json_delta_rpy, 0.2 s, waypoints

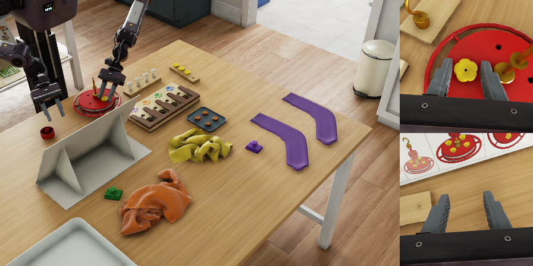R 536 -345 936, 68 -18 -71, -25 -97 0, 44. L 500 -74 862, 19 -72 -67, -96 -27 1, 36. Base. Camera 1961 -1112 2112, -50 58 -64, 76 65 0

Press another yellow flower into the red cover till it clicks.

{"right": {"position": {"x": -0.1, "y": 0.0, "z": 0.1}}, "left": {"position": {"x": 0.7, "y": 1.1, "z": 25.8}}, "base": {"forward": 0.1, "left": -0.2, "turn_left": 0.0}}
